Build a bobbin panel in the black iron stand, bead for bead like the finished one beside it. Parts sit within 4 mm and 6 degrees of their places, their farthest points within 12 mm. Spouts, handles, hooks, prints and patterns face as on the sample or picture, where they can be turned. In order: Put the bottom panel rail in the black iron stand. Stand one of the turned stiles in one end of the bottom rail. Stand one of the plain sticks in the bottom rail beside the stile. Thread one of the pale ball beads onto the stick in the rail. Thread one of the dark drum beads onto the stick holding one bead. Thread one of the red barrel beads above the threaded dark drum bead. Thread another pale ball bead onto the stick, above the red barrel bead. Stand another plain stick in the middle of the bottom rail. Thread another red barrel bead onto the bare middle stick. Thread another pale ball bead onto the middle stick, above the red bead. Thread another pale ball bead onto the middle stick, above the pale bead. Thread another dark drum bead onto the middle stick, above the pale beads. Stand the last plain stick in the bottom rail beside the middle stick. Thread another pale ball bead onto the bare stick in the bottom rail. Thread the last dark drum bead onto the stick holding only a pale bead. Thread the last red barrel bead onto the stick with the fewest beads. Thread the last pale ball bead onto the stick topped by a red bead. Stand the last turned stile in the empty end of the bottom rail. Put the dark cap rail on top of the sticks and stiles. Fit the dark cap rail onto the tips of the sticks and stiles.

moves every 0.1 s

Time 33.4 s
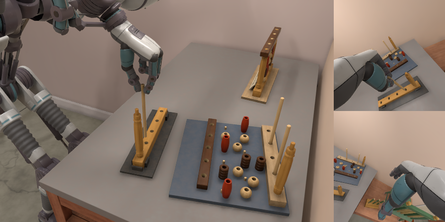C535 R451530357500600500589500454119t521486652i530630654m506630655e349554342 L483598420501600499403501526000t521456653i525431655m509444579e510540530

L499507500
hold
hold
hold
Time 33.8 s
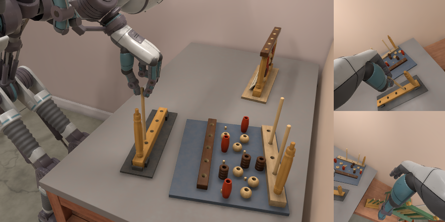C535 R451529357500600500589500454119t521486652i530630654m506630655e349554342 L483600420500600499403501526000t521456653i525431655m509444579e510542529

hold
L502503500499500499500t502490497i502510497
L503505500t502486496i502514495
L502507501499500499500t502485496i502515495
L501507501
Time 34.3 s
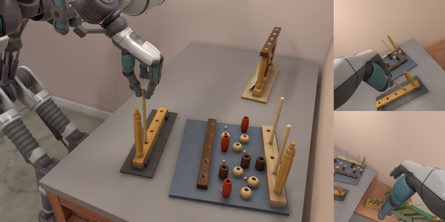C535 R451530357500600500589500454119t521486652i530630654m506630655e349554342 L484601420501600498403502526000t521456652i525432655m509444579e510543530

L500508500
L500507500e500500500
hold
hold
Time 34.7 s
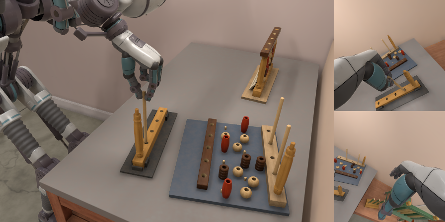C535 R451529357500600500589500454119t521486652i530630654m506630655e349554342 L484603420502600498403503526000t521455653i524431655m509444579e510543530

hold
hold
L500502500
L500499500
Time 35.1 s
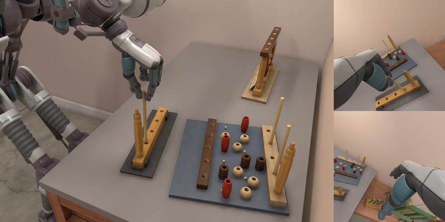C535 R451529357500600500589500454119t521486652i530630654m506630655e349554342 L484603420502600498403502526000t521455653i524431655m509444579e510543530

L500496500
L501494500
L500494500
L500497500
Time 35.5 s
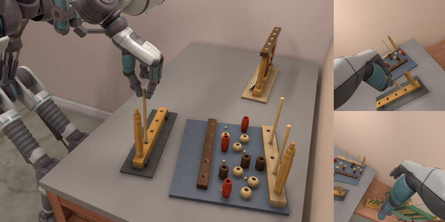C535 R451530357500600500589500454119t521486652i530630654m506630655e349554342 L484601420502600498403502526000t521455653i524431655m509444579e510542530

hold
hold
L500501500499500499500
L499502500
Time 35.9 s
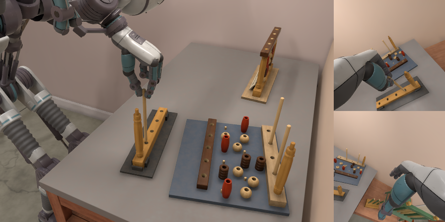C535 R451530357500600500589500454119t521486652i530630654m506630655e349554342 L484601420503600497403503526000t521455653i524431655m509444579e510542530

L499502500498500499500
L499501499498500499500
L500500500499500499500
L500500500
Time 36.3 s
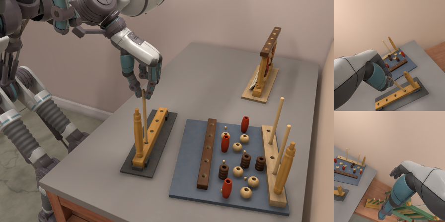C535 R451529357500600500589500454119t521486652i530630654m506630655e349554342 L484602419504600495403505526000t521455653i524431655m509444579e510542530

hold
hold
L500502500
L499505500
L499507500
